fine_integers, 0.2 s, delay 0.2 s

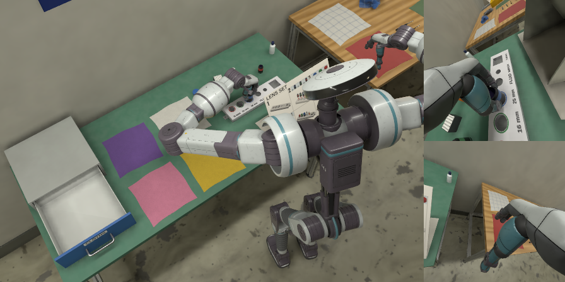R 518 -502 282, 0 0 -100, 99 -15 0, 119, tips 21 -14 152, 30 130 154, 6 130 155. L 639 103 71, 1 0 -100, -58 82 0, 34, tips 21 -30 153, 29 -84 155, 6 -84 155. Base. Camera -620 606 1742, 52 -11 -85, -28 -96 -5
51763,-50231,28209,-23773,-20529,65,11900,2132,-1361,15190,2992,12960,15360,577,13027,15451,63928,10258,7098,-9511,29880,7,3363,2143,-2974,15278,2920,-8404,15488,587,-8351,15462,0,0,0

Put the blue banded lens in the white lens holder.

51760,-50231,28213,-23773,-20529,64,11900,2124,-1353,15192,2996,12954,15362,572,13022,15453,63914,10241,6722,-9509,29874,5,1904,2211,-4797,14817,2866,-7184,15186,644,-7717,15242,-25,8,0
